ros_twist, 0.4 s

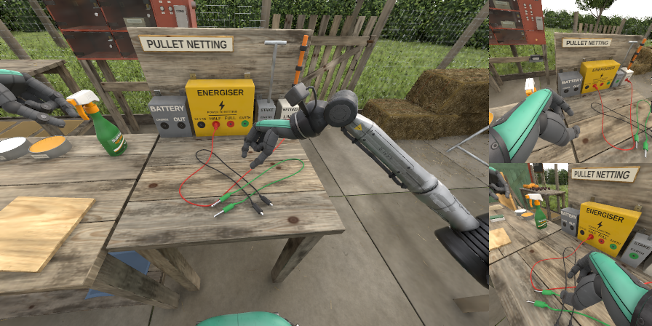R 487 -52 137, -23 51 -83, 91 41 0, 16, tips 15 24 125, 15 67 126, 6 43 74, -10 40 66, -21 39 60. L 520 335 246, -2 -65 -76, -100 4 -1, 11, tips 15 -28 124, 15 -65 125, 6 -44 74, -10 -40 66, -21 -39 60. Base. Head -5 32. Camera 182 -8 420, 71 -7 -70, -9 -100 2

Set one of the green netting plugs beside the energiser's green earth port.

right_twist: {linear: {x: -0.030, y: 0.113, z: -0.158}, angular: {x: -0.09, y: -0.04, z: 0.37}}
right_gripper: {position: 0.000}
right_thumb: {thumb_x: 0.001, thumb_y: 0.019, thumb_z: -0.003}
right_index: {index_x: 0.001, index_y: -0.010, index_z: -0.003}
right_middle: {middle_x: 0.000, middle_y: 0.001, middle_z: -0.002}
right_ring: {ring_x: 0.000, ring_y: 0.002, ring_z: -0.001}
right_little: {little_x: 0.001, little_y: 0.001, little_z: -0.004}
left_twist: {linear: {x: 0.000, y: 0.000, z: 0.000}, angular: {x: 0.00, y: 0.00, z: 0.00}}
left_gripper: {position: 0.012}
left_thumb: {thumb_x: 0.000, thumb_y: 0.000, thumb_z: 0.000}
left_index: {index_x: 0.000, index_y: 0.000, index_z: 0.000}
left_middle: {middle_x: 0.000, middle_y: 0.000, middle_z: 0.000}
left_ring: {ring_x: 0.000, ring_y: 0.000, ring_z: 0.000}
left_little: {little_x: 0.000, little_y: 0.000, little_z: 0.000}
cmd_vel: {linear: {x: 0.000, y: 0.000}, angular: {z: 0.000}}
head: {pan: 0.00, tilt: 0.00}
